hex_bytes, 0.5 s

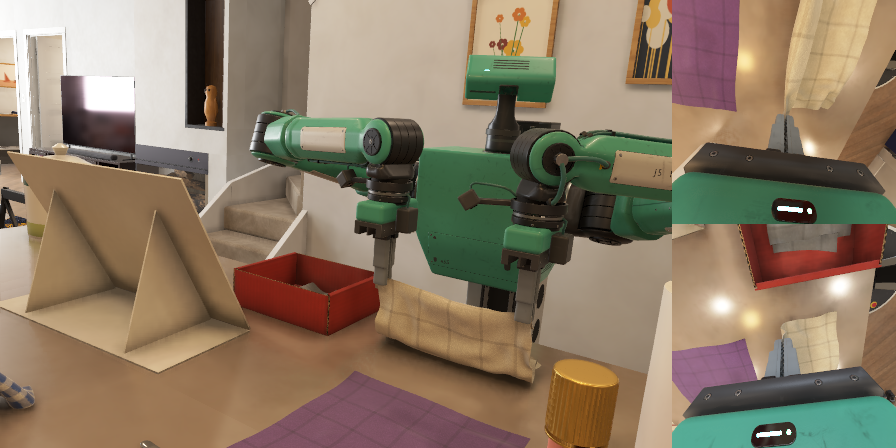R 87 250 840, 0 100 0, 57 0 82, 2. L 268 251 710, 0 100 -1, 58 1 82, 2. Base. Camera 1286, 1 20 98, 100 -6 0

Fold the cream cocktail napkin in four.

80177787E800800800FFF7FF77B873800800800FFF800800800
